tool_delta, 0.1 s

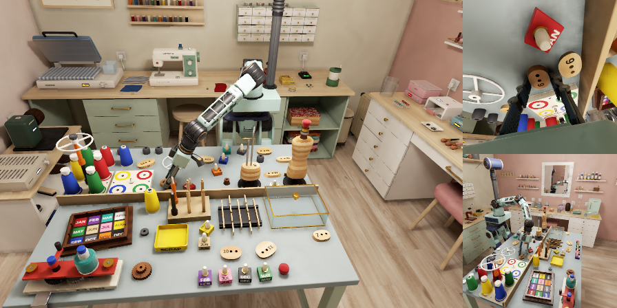R -253 798 949, -47 88 0, -1 0 -100, 49. Base. Camera 1683, 2 57 82, 100 -3 0

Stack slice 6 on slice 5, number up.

R495500488500500499492 B500500500
